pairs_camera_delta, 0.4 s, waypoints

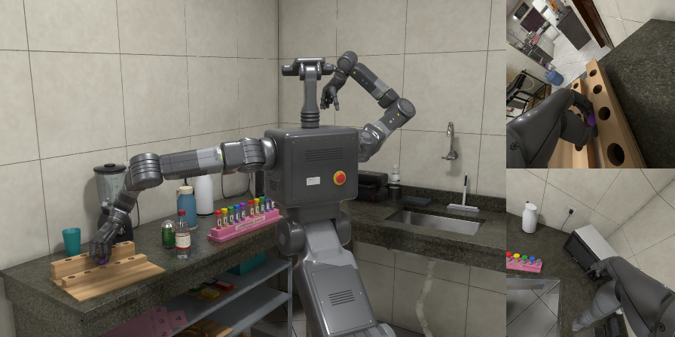R 338 -270 2064, 2 98 19, -40 -17 90, 96, tips 15 -12 123, 21 106 124, 4 106 125, -13 107 122, -28 104 102. L -539 327 1678, 1 98 19, 58 -16 80, 19, tips 15 -30 124, 24 -65 126, 6 -63 124, -10 -40 62, -21 -40 56. Base. Camera 681, -1 -98 -19

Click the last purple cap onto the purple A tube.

R: position x=+0 y=+0 z=+0 | L: position x=+11 y=-66 z=-1 rotation rx=+0.1 ry=+1.9 rz=+0.4 grip=-14 thumb thumb_x=+2 thumb_y=-11 thumb_z=-3 index index_x=-2 index_y=+9 index_z=-3 middle middle_x=+0 middle_y=+4 middle_z=-2 ring ring_x=+0 ring_y=-1 ring_z=-4 little little_x=+0 little_y=+0 little_z=-3 | base forward=+0 left=+0 turn_left=+0.0
